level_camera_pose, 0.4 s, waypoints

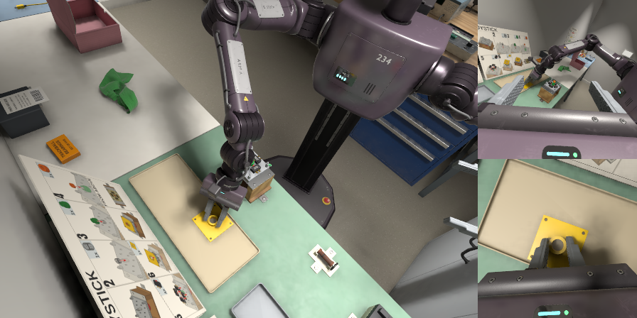R 38 732 326, -19 89 -42, -92 0 40, 28. L 484 413 267, -92 7 39, 35 -28 89, 110. Base. Camera 756, 12 80 59, 99 -15 0
R509683332481589458408500540028 L621603317408507539535472589110 B500500500

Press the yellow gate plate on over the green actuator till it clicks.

R513666338481589458409500542000
